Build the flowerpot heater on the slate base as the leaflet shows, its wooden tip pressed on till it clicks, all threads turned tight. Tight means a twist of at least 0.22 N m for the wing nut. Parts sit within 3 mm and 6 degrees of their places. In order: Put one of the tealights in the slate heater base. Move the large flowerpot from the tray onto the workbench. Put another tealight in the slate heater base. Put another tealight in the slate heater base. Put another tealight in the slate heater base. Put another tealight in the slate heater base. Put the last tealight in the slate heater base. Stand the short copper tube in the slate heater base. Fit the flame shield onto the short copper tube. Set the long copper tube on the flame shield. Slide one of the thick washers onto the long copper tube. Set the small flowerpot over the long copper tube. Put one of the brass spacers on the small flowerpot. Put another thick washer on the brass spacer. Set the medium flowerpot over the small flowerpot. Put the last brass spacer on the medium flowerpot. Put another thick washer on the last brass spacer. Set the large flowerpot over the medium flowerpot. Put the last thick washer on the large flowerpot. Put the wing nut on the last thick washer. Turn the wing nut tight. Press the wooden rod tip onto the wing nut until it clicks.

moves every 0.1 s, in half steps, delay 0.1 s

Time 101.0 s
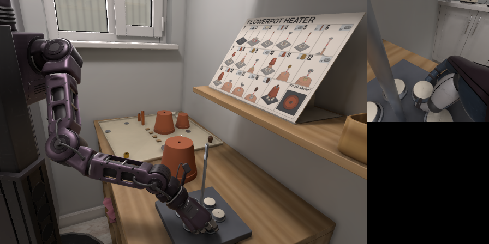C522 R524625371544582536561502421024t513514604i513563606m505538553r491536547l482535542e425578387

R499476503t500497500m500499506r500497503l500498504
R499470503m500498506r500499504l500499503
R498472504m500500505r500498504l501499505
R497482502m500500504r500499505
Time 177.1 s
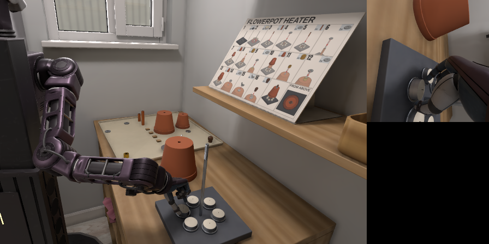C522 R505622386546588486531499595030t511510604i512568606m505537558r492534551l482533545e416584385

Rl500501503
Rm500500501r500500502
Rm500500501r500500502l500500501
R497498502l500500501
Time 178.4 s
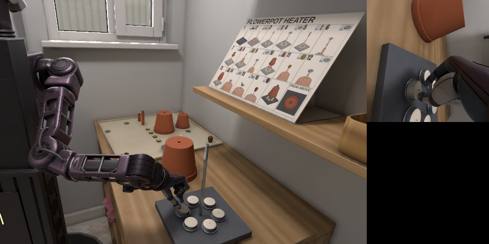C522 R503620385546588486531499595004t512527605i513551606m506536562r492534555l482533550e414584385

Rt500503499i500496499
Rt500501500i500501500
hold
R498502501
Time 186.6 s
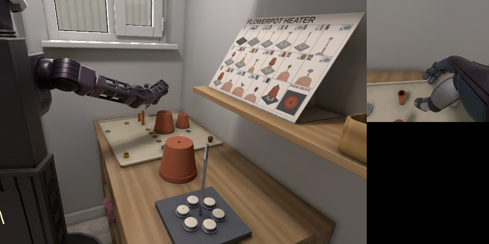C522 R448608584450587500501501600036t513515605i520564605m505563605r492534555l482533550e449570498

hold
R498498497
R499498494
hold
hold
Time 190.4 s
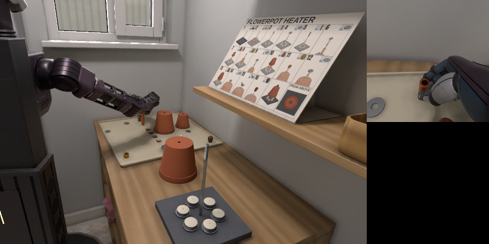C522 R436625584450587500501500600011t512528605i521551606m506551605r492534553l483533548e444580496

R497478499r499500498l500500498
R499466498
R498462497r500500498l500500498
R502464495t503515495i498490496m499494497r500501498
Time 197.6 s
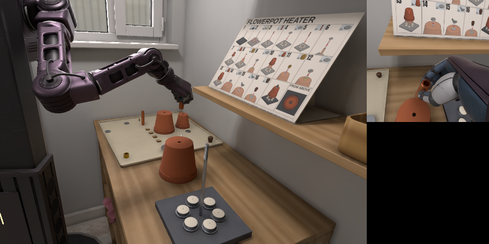C522 R503557441504586551599503486010t513528604i520550605m505550604r492536547l482535543e421539389

R536498397497536499500
R534496398499536498500e499504503
R534496398499538498500e505516513
R535498400497538499500
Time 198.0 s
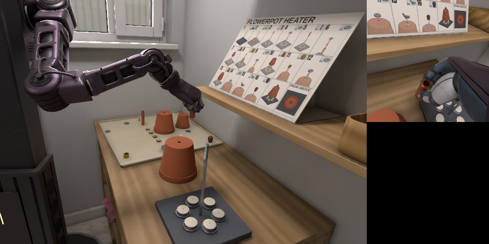C522 R511556419518586548592503461010t513528604i520550605m505550604r492536547l482535543e419538388

R537500399497538499500
R538498400496536498500
R534496402496536498500e528498509
R532496411499534498500e535504517
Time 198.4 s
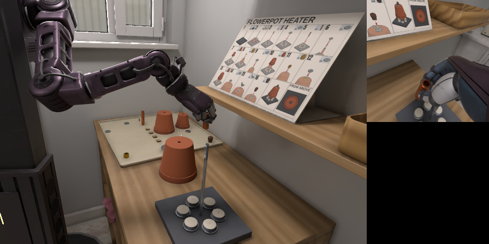C522 R520556397530586540578502438010t513528604i520550605m505550604r492536547l482535543e422537388

R525498431499528498500e531500514
R517500453497520499500
R507498475
R501498493
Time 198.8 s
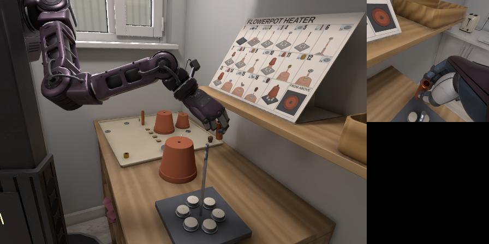C522 R526556381538587533565501424010t513528604i520550605m505550604r492536547l482535543e428537390

hold
hold
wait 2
R498498504
R497498506
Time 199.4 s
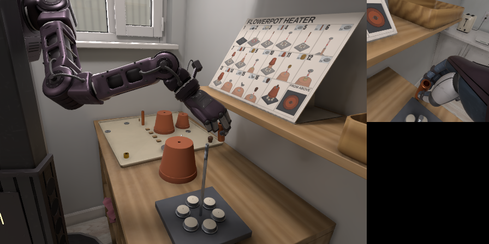C522 R526556380538587532564500423010t513528604i520550605m505550604r492536547l482535543e428537390

hold
hold
hold
R490496506496500505500
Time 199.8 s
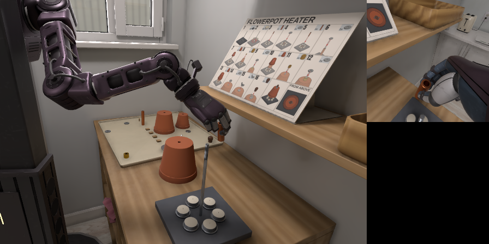C522 R526556380538587532564500423010t513528604i520550605m505550604r492536547l482535543e428537391

R478496510491500508500
R468496516486500512500
R462500519484500516500
R471506514486500512500
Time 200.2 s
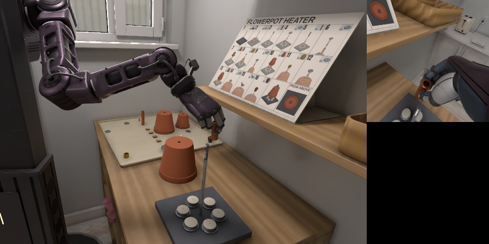C522 R521556382532591525563499423010t513528604i520550605m505550604r492536547l482535543e427537390

R482514508492500507500
hold
R498502504
hold
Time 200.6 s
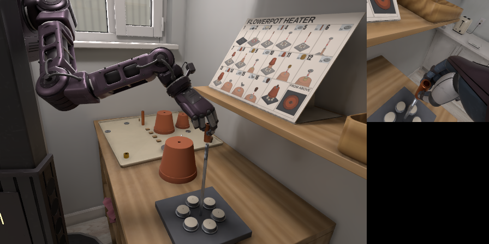C522 R518558383528594521563498423010t513528604i520550605m505550604r492536547l482535543e425537389

Rm500497499
R497498502
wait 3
R496498500
hold
hold
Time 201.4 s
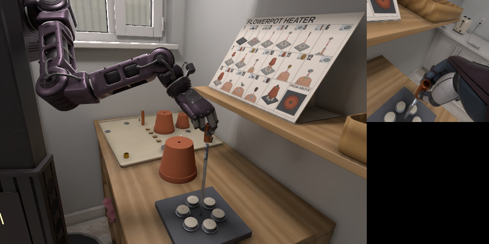C522 R518558383528594521564498423010t513528604i520550605m505550605r492536547l482535543e425537389

hold
R499500503499500503500
R500504504
R500506504499498503500
R498510504
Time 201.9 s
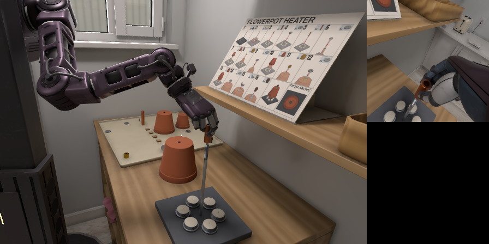C522 R518559383527594521564499423010t513528604i520550605m505550605r492536547l482535543e425537389

R497510502
R497510502
R497508502
R497510502
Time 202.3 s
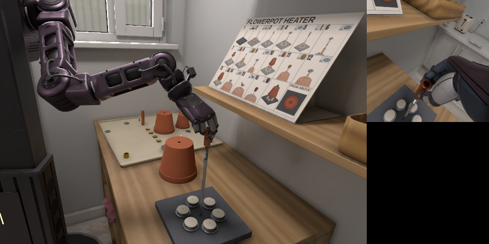C522 R518562384526594521564499423010t513528604i520550605m505550605r492536547l482535543e425538390

R497510502
R497510502
hold
hold
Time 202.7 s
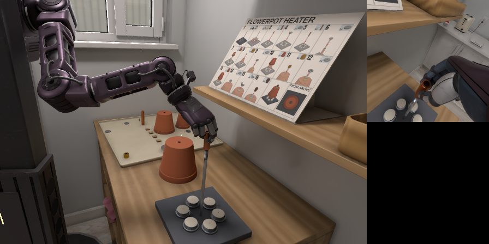C522 R518564383526594521564499423010t513528604i520550605m505550605r492536547l482535543e425539391

hold
R498516501
R498536501
R498552504
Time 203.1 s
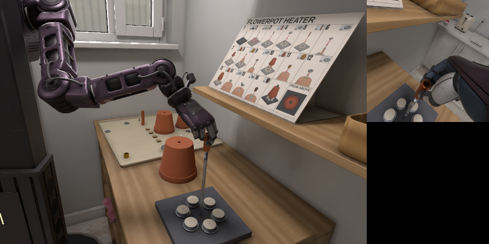C522 R518567383526594521564499423010t513528604i520550605m505550605r492536547l482535543e425539391

R497558502
R497564502
R498564501
R498564501
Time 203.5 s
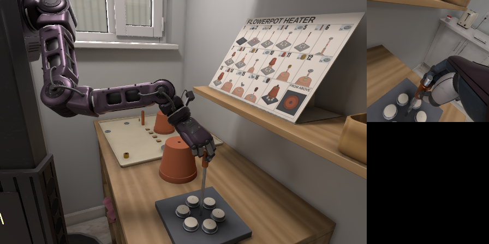C522 R518579383526594521564499423010t513528604i520550605m505550605r492536547l482535543e424544394

R498562501
R497562502500502500500
R498564504
R499562503
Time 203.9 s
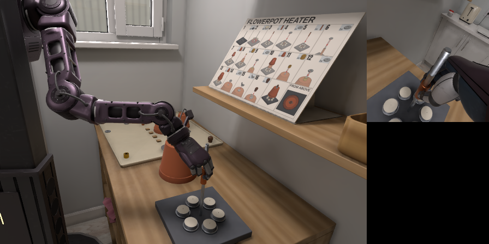C522 R518593383526594521564500423010t513528604i520550605m505550605r492536547l482535543e424548399

R498562501
R497562499
R497562502
R497562502
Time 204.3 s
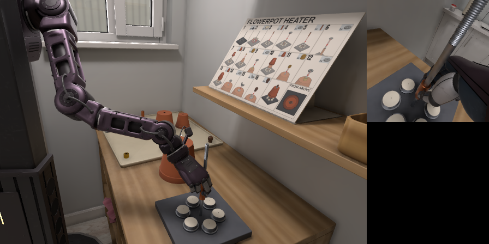C522 R519607383526594521564500423010t513528604i520550605m505550605r492536547l482535543e426550403

R498558501498500501500
R499542503
R498528501
R497518502
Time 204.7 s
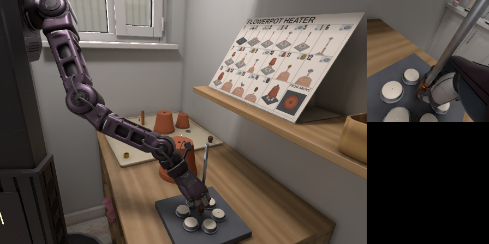C522 R519618384525595520564500423010t513528605i520550605m505550605r492536547l482535543e431551408

R498514501
R498508501
hold
hold
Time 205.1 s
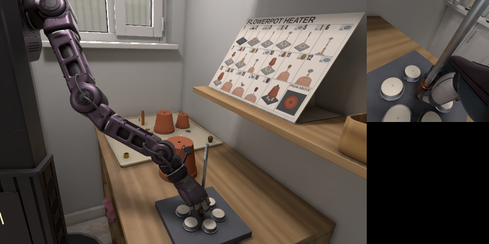C522 R519621383525595520564500423010t513528605i520550605m505550605r492536547l482535543e434550409

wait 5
R499496503t502509498i499493498m500499500
Rt500501500i500499500m500499500
Rt500498500i500502500m500502500
R498496501t500496500i500504500m500505500
Rt501491499i500510499m500511500r500500501l500500501
R496496500m500509500r500498503l501498502
